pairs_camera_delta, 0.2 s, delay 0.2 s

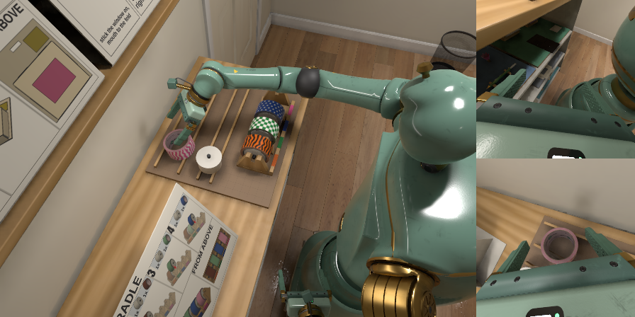R -198 -96 1045, -60 63 49, -30 -74 60, 110. L 185 343 987, -3 -52 85, 100 0 3, 110. Camera 1823, -1 -51 -86

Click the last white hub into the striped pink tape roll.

R: position x=-2 y=+8 z=+8 rotation rx=-0.1 ry=+0.0 rz=+0.1 | L: position x=+0 y=+0 z=+0
